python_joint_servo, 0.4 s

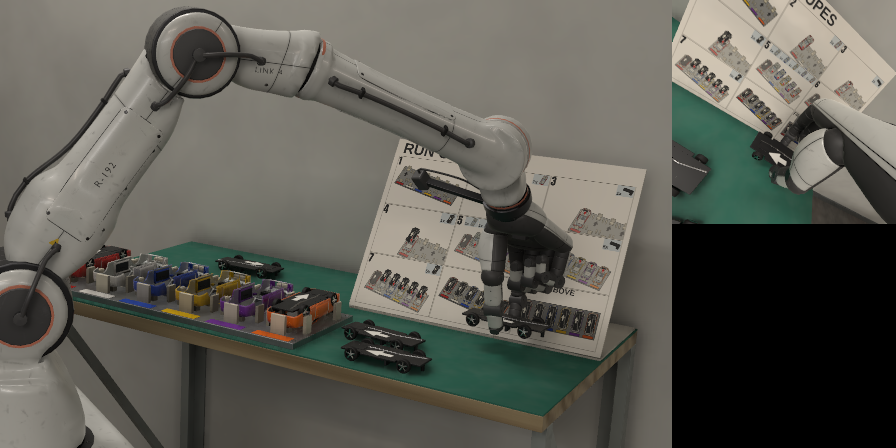R joints 15 27 85 22 51 -75, 746 -72 48, 1 1 -100, 90 44 1, 25, tips 21 34 176, 21 99 178, 9 62 94, -14 58 84, -30 58 75. Torso joints 346. Base. Camera -260 -1224 497, 51 83 -21, 86 -51 5
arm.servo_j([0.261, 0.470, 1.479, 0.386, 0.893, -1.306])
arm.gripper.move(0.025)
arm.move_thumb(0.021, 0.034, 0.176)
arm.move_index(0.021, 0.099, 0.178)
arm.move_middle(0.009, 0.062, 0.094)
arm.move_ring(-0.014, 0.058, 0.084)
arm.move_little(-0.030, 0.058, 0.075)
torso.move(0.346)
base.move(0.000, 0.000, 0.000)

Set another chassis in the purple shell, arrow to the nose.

arm.servo_j([0.122, 0.223, 1.746, 0.159, 0.648, -0.666])
arm.gripper.move(0.010)
arm.move_thumb(0.022, 0.049, 0.173)
arm.move_index(0.023, 0.083, 0.175)
arm.move_middle(0.009, 0.063, 0.090)
arm.move_ring(-0.014, 0.060, 0.080)
arm.move_little(-0.030, 0.059, 0.072)
